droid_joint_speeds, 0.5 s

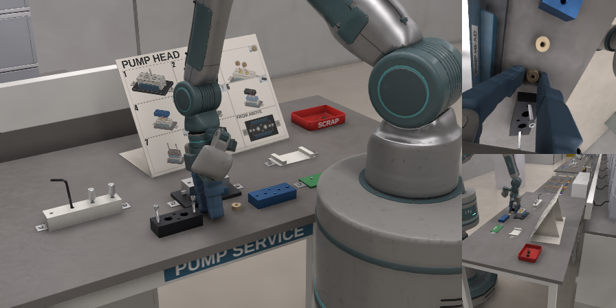R joints -36 47 117 11 28 -76, 352 263 15, -22 -5 -97, -95 -20 22, 27. Torso joints 253. Base. Camera -852 577 675, 88 -26 -39, -29 -95 -3

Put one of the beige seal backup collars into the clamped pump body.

[0.00, 0.01, -0.01, 0.00, 0.00, 0.00, 0.86, 0.000, 0.000, 0.000, 0.000]
